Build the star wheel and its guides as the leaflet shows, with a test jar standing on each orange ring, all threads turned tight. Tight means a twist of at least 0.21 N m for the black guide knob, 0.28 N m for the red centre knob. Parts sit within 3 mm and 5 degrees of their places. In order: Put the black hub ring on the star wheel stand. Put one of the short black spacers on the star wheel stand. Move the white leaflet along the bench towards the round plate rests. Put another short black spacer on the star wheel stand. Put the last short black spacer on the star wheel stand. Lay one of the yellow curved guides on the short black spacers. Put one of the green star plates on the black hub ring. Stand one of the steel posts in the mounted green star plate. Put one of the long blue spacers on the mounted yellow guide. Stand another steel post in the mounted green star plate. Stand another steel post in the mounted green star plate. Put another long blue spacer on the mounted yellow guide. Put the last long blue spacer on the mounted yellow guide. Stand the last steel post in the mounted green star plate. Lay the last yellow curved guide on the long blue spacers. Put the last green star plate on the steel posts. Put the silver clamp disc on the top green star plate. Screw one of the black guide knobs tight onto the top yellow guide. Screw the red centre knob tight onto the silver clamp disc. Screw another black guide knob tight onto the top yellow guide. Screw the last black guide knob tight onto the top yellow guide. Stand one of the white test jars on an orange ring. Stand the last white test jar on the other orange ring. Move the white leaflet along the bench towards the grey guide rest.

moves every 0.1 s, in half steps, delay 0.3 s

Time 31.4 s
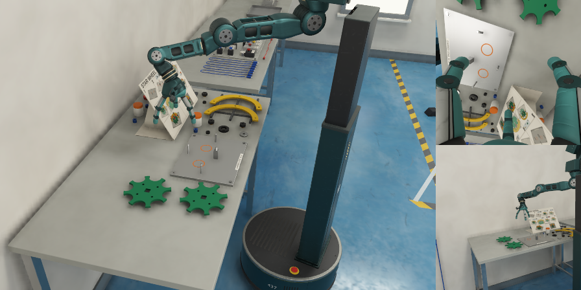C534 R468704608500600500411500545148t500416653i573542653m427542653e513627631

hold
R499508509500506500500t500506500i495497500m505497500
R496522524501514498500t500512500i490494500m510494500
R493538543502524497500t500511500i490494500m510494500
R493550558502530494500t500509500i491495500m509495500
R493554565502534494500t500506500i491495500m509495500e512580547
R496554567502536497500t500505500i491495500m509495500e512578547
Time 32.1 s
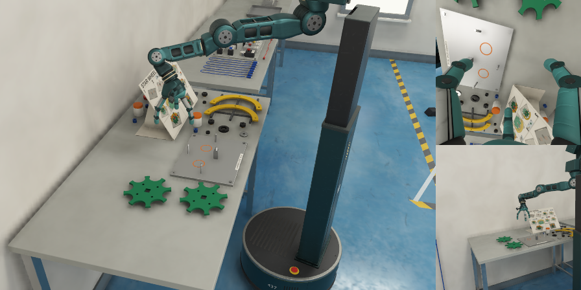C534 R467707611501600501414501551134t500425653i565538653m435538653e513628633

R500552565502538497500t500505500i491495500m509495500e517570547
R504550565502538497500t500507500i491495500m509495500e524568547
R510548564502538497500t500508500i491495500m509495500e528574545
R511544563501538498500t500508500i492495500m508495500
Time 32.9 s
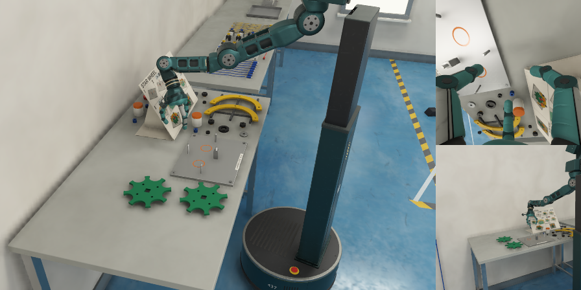C534 R468728638508600501452503588090t500443653i544526653m456526653e520658651

R534526571501538503500t500504500i500500499m499500500
R542522571501538506500t500503500i505503501m495503501
R549516564502538508500
R558508553503538509500
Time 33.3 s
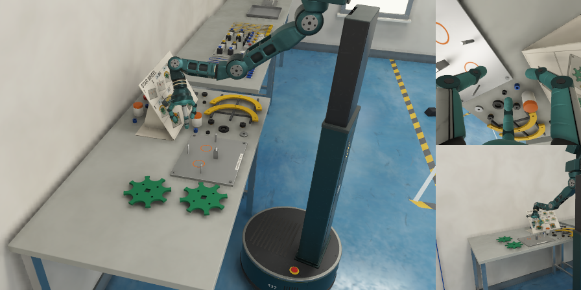C534 R474734651508600500478502598067t500451652i533519651m467519651e530673659

R569502544503538507500
R578500538503536507500
R586504536502536504500
R596510536501536503500
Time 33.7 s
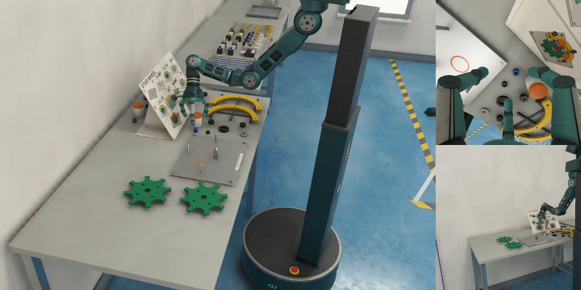C534 R485737664502600499506501600081t500451652i542524653m458524653e546687665

R598520534500532500500
R594530529501528498500
R577538522501522498500
R549542513499514497500
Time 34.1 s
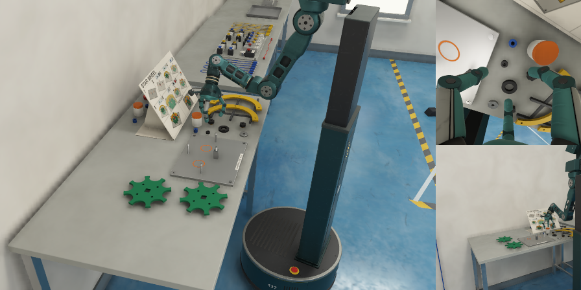C534 R504739671498600500532501595081t500451652i542524653m458524653e566698664

R522534507
R506518502501502498500
hold
hold
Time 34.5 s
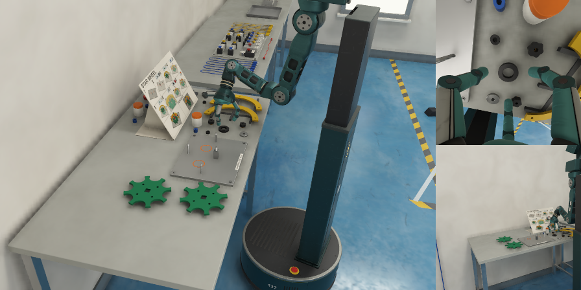C534 R518746675500600499545501589081t500451652i542524653m458524653e581703660

hold
R500516500t500505500i496497500m504497500
R498534499
R498542499t500505500i495497500m505497500
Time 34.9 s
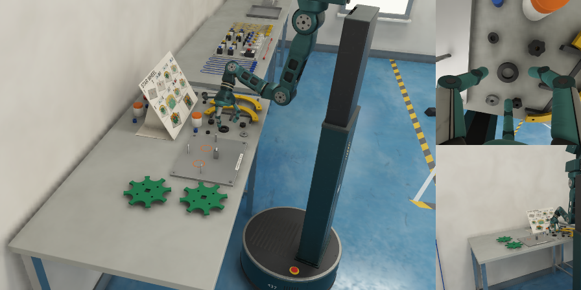C534 R518748676500600500545500589081t500451652i542524653m458524653e583703659

R498536499t500505500i495497500m505497500
R500530500t500505500i495497500m505497500
R501524498t500505500i495497500m505497500
R501516498t500505500i495497500m505497500
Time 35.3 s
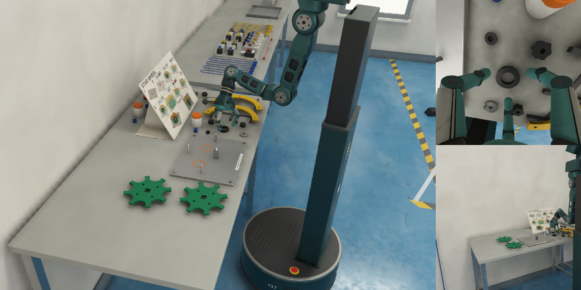C534 R518754676500600500545500589071t500456652i538522653m462522653e583703659

R500506500t500505500i495497500m505497500
Rt500505500i495497500
Rt500505500i495497500m505497500
Rt500505500i495497500m505497500
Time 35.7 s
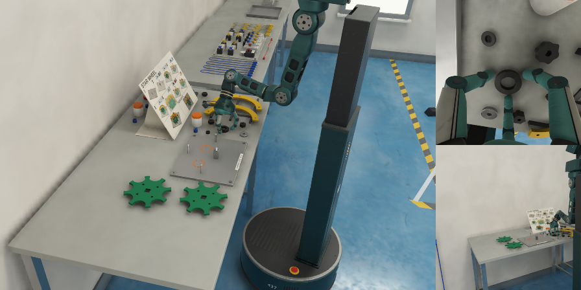C534 R518758675500600500545500589059t500462652i533519653m466519653e583703659

Rt500505500i495497500m505497500
Rt500499500i499500500m505497500
Rt500504499i494497498m505497498
Rt500510496i487492495m512493495
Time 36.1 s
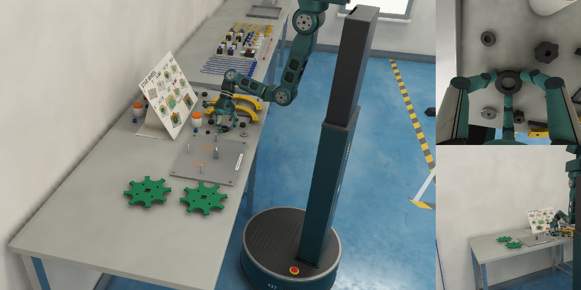C534 R518758676500600500545500589049t500468653i529517653m471517653e583703659

Rt500517494i480488491m518489492
Ri480488491m519489492
hold
R501500498
R499482494
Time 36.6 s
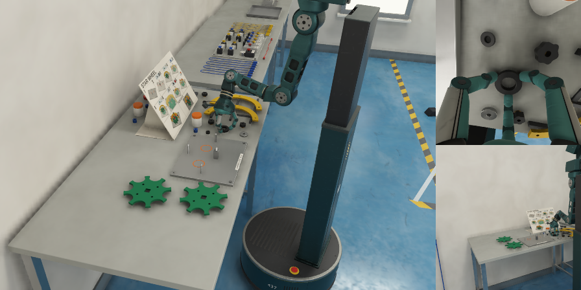C534 R518758676500600500545500589046t500469652i527516652m473516652e583703659

R493460488
R480444469501502498500
R466440446499506497500
R460444427501506496500
R457448416501508496500
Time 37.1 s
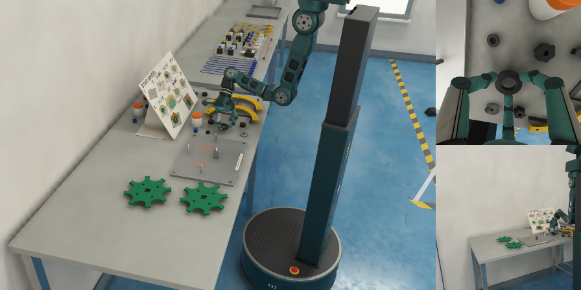C534 R517753674500600500546500589046t500469652i527516652m473516652e583703659

R459458407499508497500
R464466403500508500500
R474474398500508500500
R485480393499510502500
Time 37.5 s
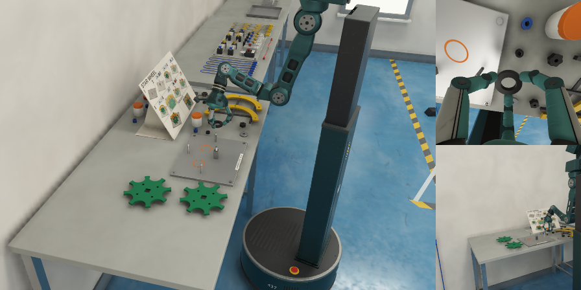C534 R509741658503600501550498587046t500469652i527516652m473516652e578702657

R496488391499510504500
R506492394498510506500
R519492400499510504500i481488492
R528492411498508503500t500516494i481487492
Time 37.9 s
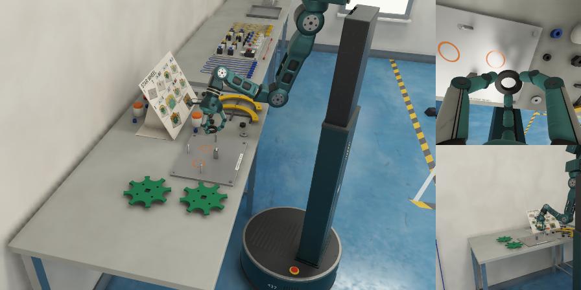C534 R504736636503600501556497583046t500469652i527516652m473516652e574701652

R526504436498506503500i481487492
R519518465497504501500i481487492
R511516488i481487492m518489493
Ri481487492
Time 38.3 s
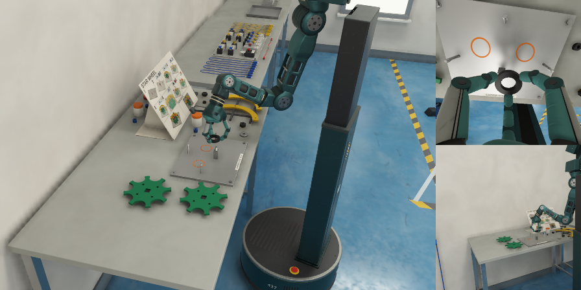C534 R508735616500600501561499579046t500469652i527516652m473516652e577702647

Ri481487492m518489493
Ri481487492m518489493
R500502500i481487491
R501512498i481487491
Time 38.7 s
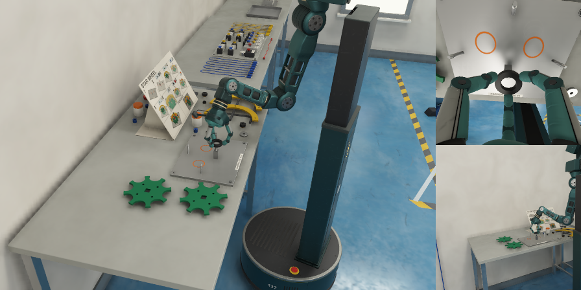C534 R509737613500600500562500579046t500469652i527516652m473516652e579702646

R501520498i481487491
R500526500i481487491
R500528500i482487491
R500526500i482487491
R500522500i482487491
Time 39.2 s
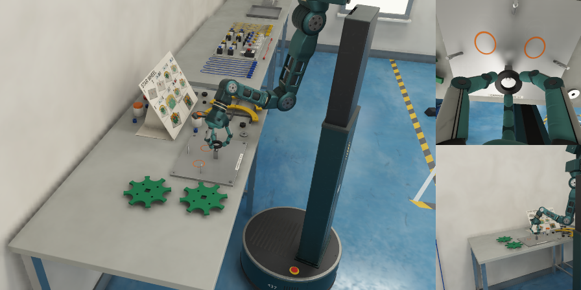C534 R509740613500600500562500579046t500469652i527516652m473516652e580703647

R500522500i482487492
R500526500i482487492m518489492
R500534500i482487492
R500540500i482487492
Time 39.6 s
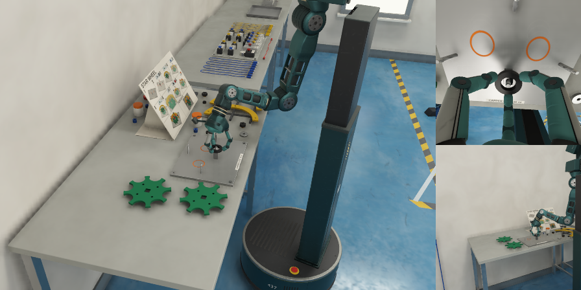C534 R509745613500600500562500579046t500469652i527516652m473516652e581703647

R500534500i482487492
R500524500i482486492
R500512500i482486492
Ri482486492
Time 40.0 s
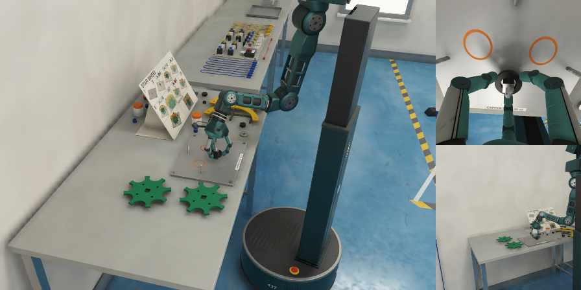C534 R509752613500600500562500579046t500469652i527516652m473516652e582703647

Ri482486492m518489493
Ri482486492m517489493
Rt500512496i486489495m513492495
Rt500504499i495496499m505497499
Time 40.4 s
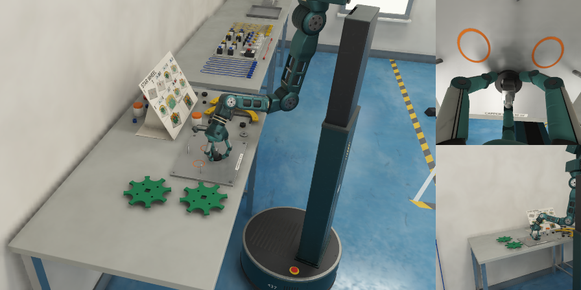C534 R509755613500600500562500579046t500469652i527516652m473516652e583703647

Rt500499500i501500500m499500500
Rt500499500
Rt500498500i501501500m499501500
Rt500498500i502501500m498501500
Rt500495500i505503500m495503500
Rt500495500i506504500m494504500
Ri506504500m494504500
Ri505503500m495503500
hold
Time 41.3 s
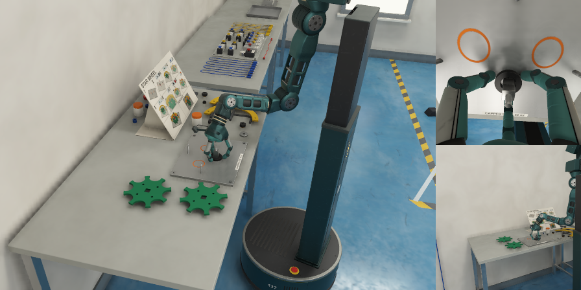C534 R509755613500600500562500579055t500464652i531518652m469518652e583703647

hold
R500496500
R500482500
R500462500i499499500m502499500
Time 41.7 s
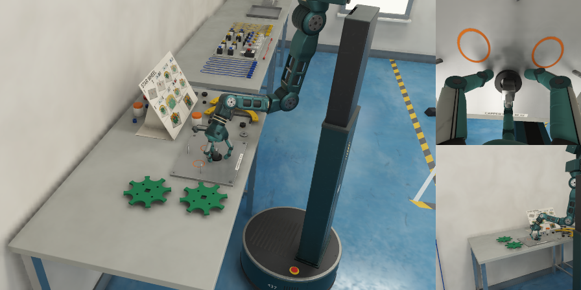C534 R509755613500600500562500579065t500461652i536521652m464521652e583703647

R500446500i498499500
R500438500
R500444500i498499500
R498456499
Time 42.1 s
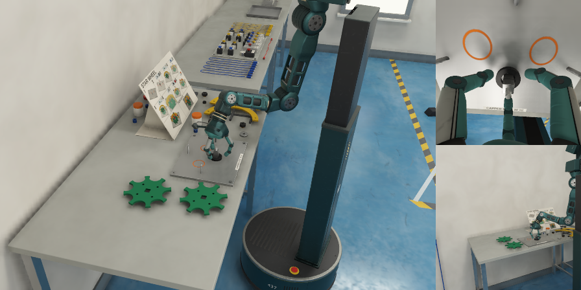C534 R509750613500600500562500579065t500461652i536521652m464521652e582703647

R498476499
R500492500
hold
hold
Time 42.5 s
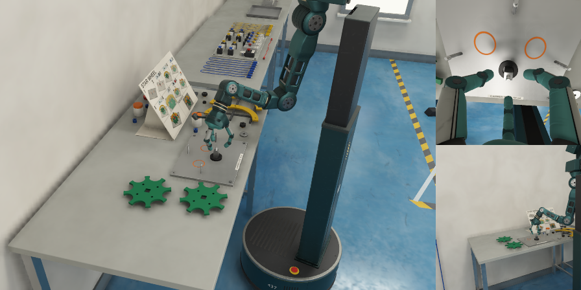C534 R509739613500600500562500579063t500461652i534520652m465520652e580703647

Rt500497501i502501501m499501501
Rt500487503i511506503m490506503
Rt500472503i525514503m476514503
Rt500465500i533519500m467519500
Rt500471497i528516497m472516497
Rt500482497
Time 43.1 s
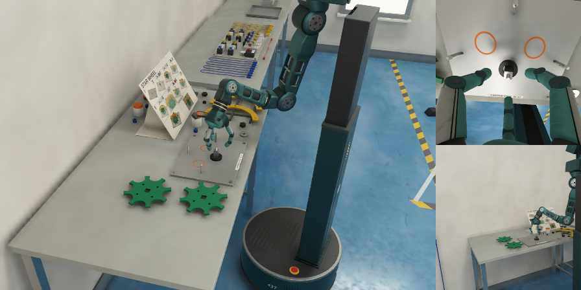C534 R509739613500600500562500579077t500453655i540523654m460523654e580703646

Rt500490498
hold
hold
Rt500501500
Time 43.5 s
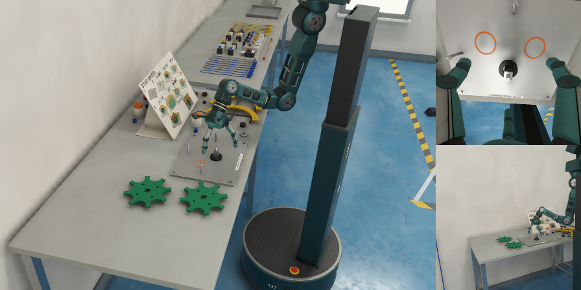C534 R509739613500600500562500579148t500418653i572541653m428541653e580703646

R495500511500504500500t500510500i495497500m505497500
R484502530500512500500t500513500i491495500m510494500
R472502553499520502500t500511500i490494500m510494500
R461504573499526502500t500508500i491495500m509495500
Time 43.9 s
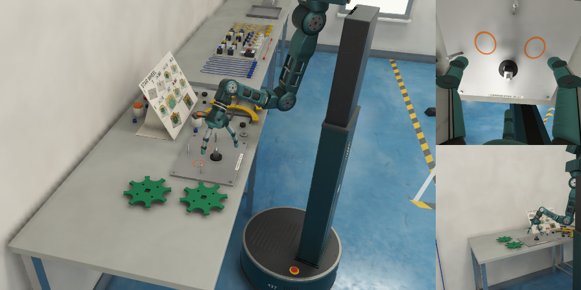C534 R509739613500600500562500579148t500416653i572542653m428542653e580703646

R458504588499532502500t500505500i491495500m510494500
R459504593499534502500t500505500i491495500m510494500
R465504595500536500500t500505500i491495500m510494500
R473506595500536500500t500507500i491495500m510494500
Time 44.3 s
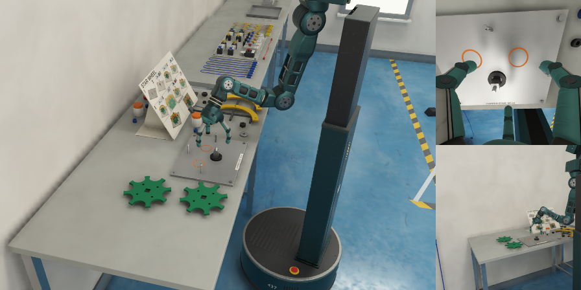C534 R503740625499600499573501568123t500430653i560535653m440535653e579702648

R484514595501534498500t500508500i490494500m510494500
R498522597501532498500t500508500i490494500m510494500
R507532594503528499500t500508500i490494499m510494496
R517544583503524499500t500508500i490494494m510494491
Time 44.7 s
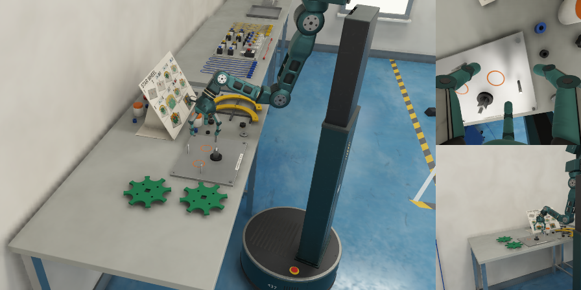C534 R496741645499600498588501547100t500437653i549529653m453527653e576702652

R517548562503516499500t500508500i490494489m510494487
R512544537503510499500t500510499i489494485m509495487
R503532517t500512493i496498493m504498493
R501516506t500512489i497498495m502499497
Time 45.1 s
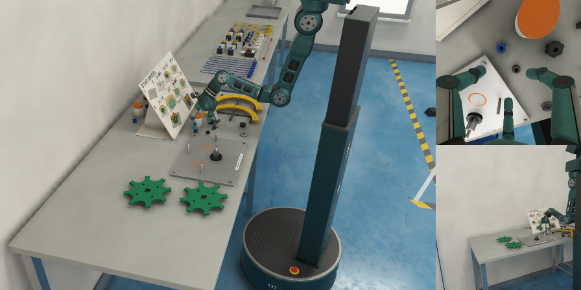C534 R498749664500600499596500529072t500448653i536521649m466520647e578702655

Rt500512486i498499498
Rt500508496i496498496m504498498
Rt500498501i499499499m501500500
Rt500500498
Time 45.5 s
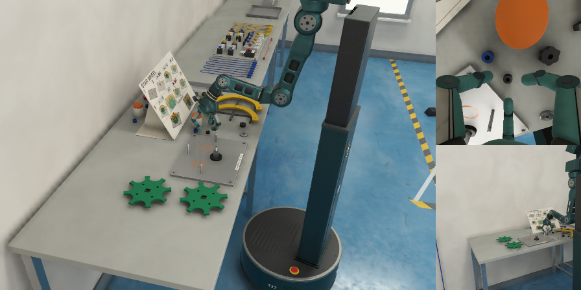C534 R499754667501600500597499526051t500463644i529516638m472516637e580703656

Rt500502497i498499500m501499500
Rt500506497i494496497m506496497
Rt500502497i501500500m499500500
Rt500500498
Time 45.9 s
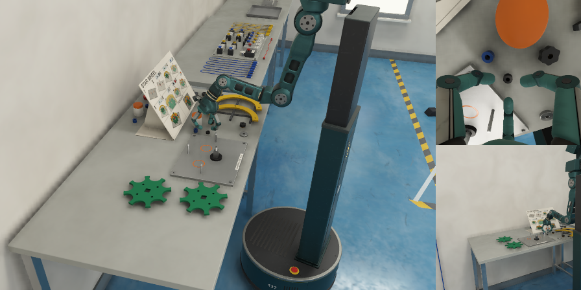C534 R499754667500600500597500526047t500466640i527515636m474515637e580703656

hold
hold
hold
R500520500t500503500i496498500m504497500
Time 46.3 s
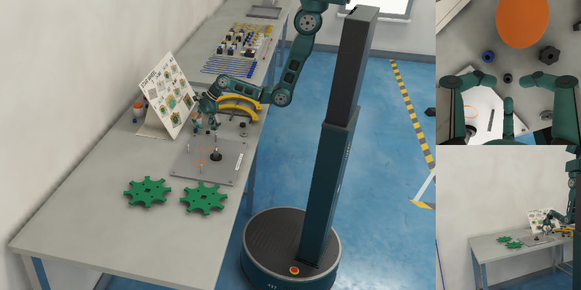C534 R499754667500600500597500526044t500469637i526515636m474515636e580703656

R500538500
R501540498t500505500i496498500m505497500
R500530500t500505500i496498500m504497500
R500518500i496498500m504497500
Rt500503500i496498500m504497500
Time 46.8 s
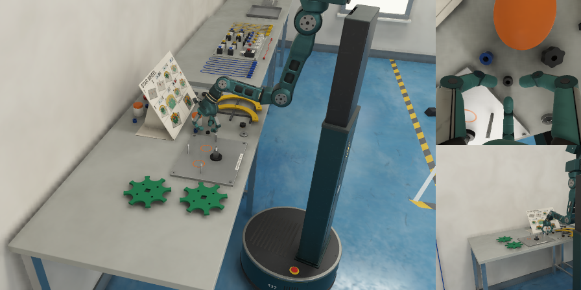C534 R499758667501600500597499526040t500471637i524514636m476514637e580703656

Rt500503500i496498500m505497500
Rt500504500i496498500m505497500
Rt500504500i496498500m505497500
Rt500504500i496498500m505497500
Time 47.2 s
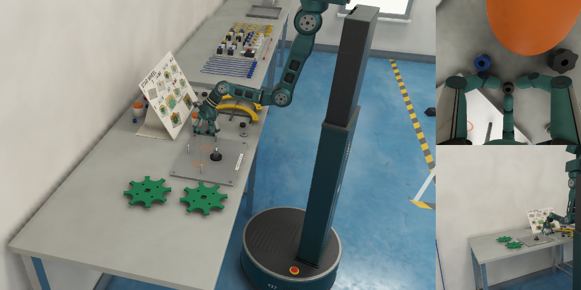C534 R499762667500600500597500526029t500476637i520512636m481511637e580703656

Rt500504500i496498500m505497500
Rt500504500i496498500m505497500
Rt500501499i498499499m502499498
Rt500502497i495497496m505497495
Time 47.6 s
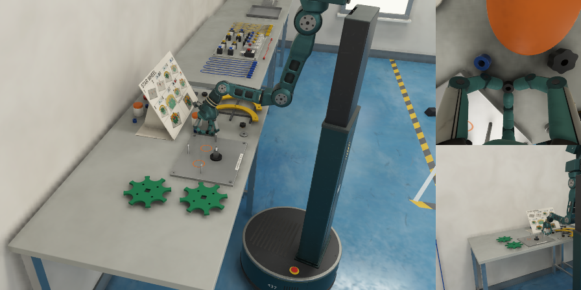C534 R499762667500600500597500526019t500481637i516509636m487508637e580703656

Rt500505496i492495494m508496493
Rt500506496i492495494m508495494
R500496500
R500478500
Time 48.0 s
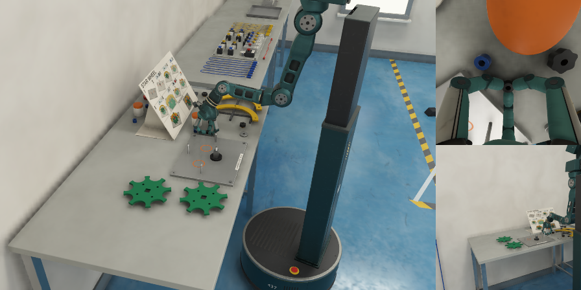C534 R499762667500600500597500526015t500482637i514508637m488507637e580703656

R501458498
R504444491500496500500
R511440476500490500500
R521438451500480500500
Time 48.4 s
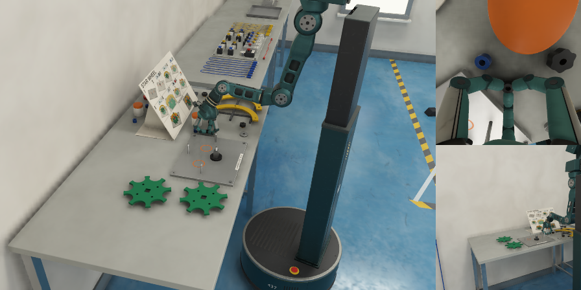C534 R499760667500600500597500526014t500483636i514508636m489506636e580703656

R531442429500472500500
R537454416500466500500
R537472419498466499500
R528500440498474499500
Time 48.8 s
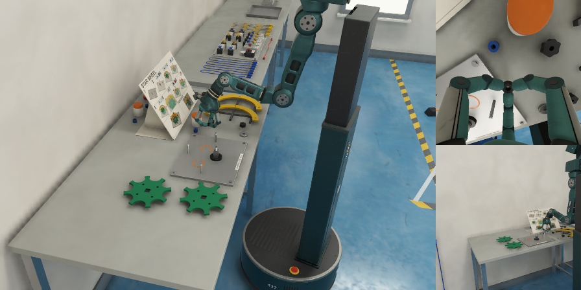C534 R501748662500600500594500533014t500483636i514508636m489506636e582703655

R516522465498484499500
R506522484
hold
hold
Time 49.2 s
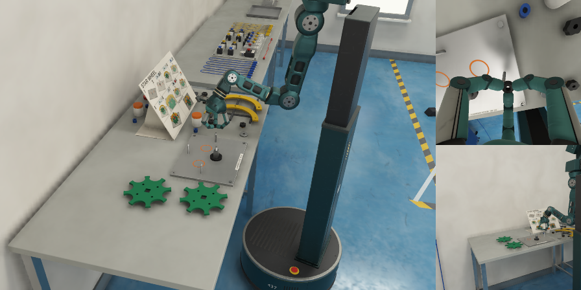C534 R509742646500600501585500553014t500483636i514508636m489506636e587704652

hold
R500508500
R498516499
R498520499
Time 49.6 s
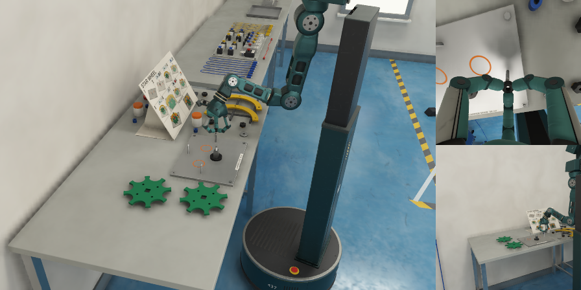C534 R509745644500600500583500556014t500483636i514508636m489506636e588704652

R498520499
R500528500
R500536500
R500540500
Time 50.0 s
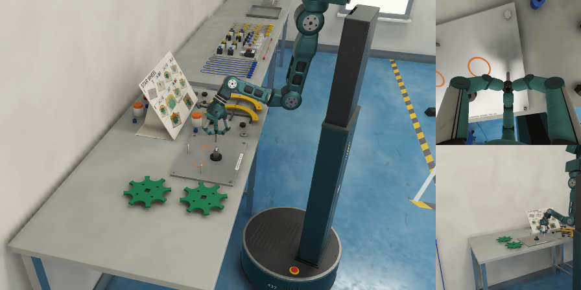C534 R509748644500600500583500556014t500483636i514508636m489506636e588704652

R500538500
R500532500
R500524500
hold
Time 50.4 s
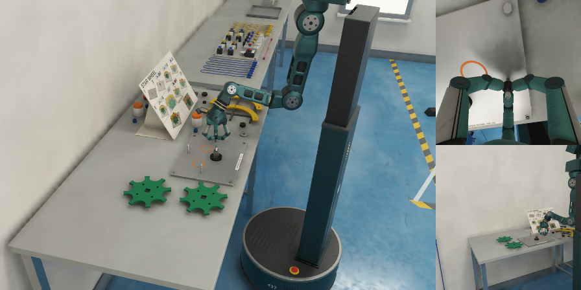C534 R509755644500600500583500556014t500483636i514508636m489506636e589704652

hold
hold
Rt500502499i496497498m504498498
Rt500499500i499500500m501500500
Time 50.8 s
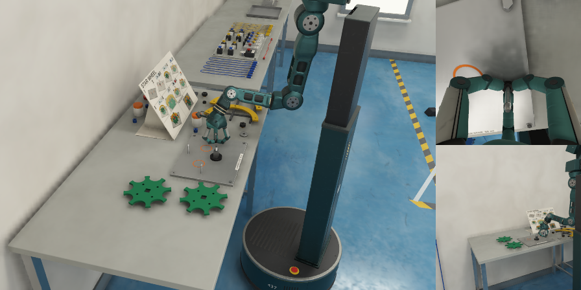C534 R509759644500600500583500556014t500483636i514508636m489506636e590704652

Ri501500500m499500500
Rt500498500i501501500m499501500
Rt500498500i502501500m498501500
Rt500497500i502501500m497501500
Rt500495500i506503500m491505500
Rt500497500i504502500
Ri503502500m495503500
hold
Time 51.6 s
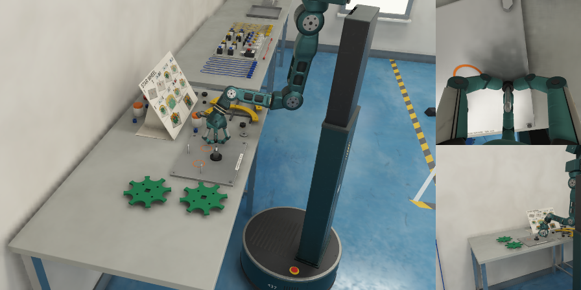C534 R509759644500600500583500556020t500479636i516509636m487508636e590704652

hold
hold
R500488500
R500468500
R500448500
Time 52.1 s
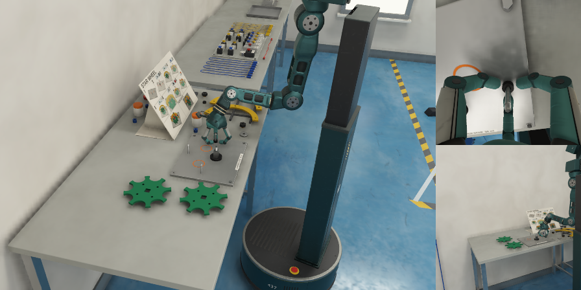C534 R509759644500600500583500556031t500476636i520512636m480512636e590704652

R500434500
R500434500
R500442500
R500462500
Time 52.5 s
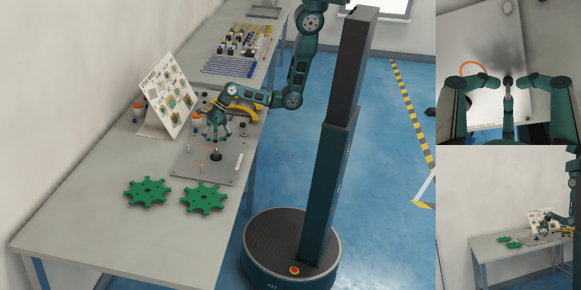C534 R509753644500600500583500556031t500476636i520512636m480512636e589704652

R500484500
hold
hold
R500500500t500498503i502501503m498501503
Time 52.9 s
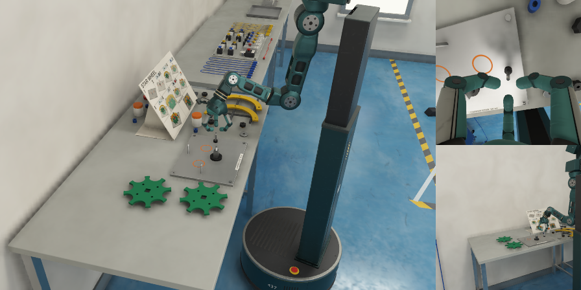C534 R509742644500600500583500556031t500476636i520512636m480512636e587704652

Rt500485511i513508511m487508511
Rt500464517i532518517m468518517
Rt500454513i545526513m455526513
Rt500457505i539523505m461523505
Rt500473499
